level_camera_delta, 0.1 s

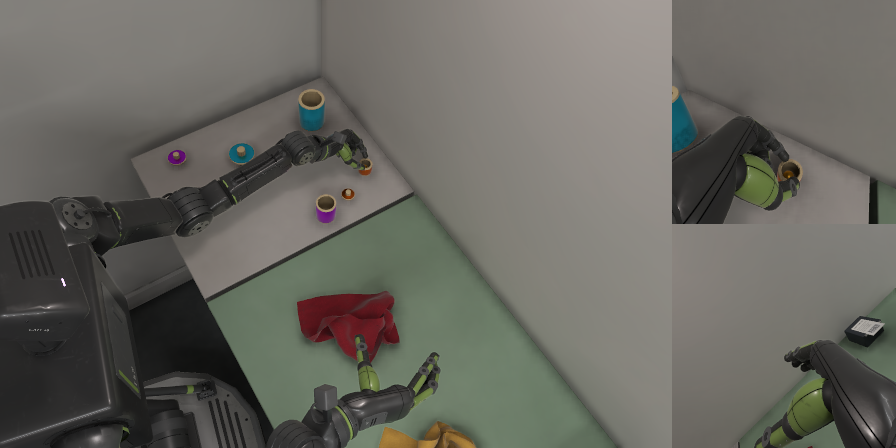R 113 907 304, 23 33 92, 97 5 -26, 96, tips 15 -12 123, 21 106 124, 4 106 125, -13 107 122, -28 104 102. L 96 1271 938, 64 75 -15, -23 0 -97, 12, tips 15 -28 124, 16 -66 125, 7 -44 68, -10 -41 60, -22 -40 54. Base. Camera 2118, 2 86 51, 100 -2 0

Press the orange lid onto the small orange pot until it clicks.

R500500500500500500500 L500496500500500500499t500501500i500500500m500501504r500501506l501501504 B500500500
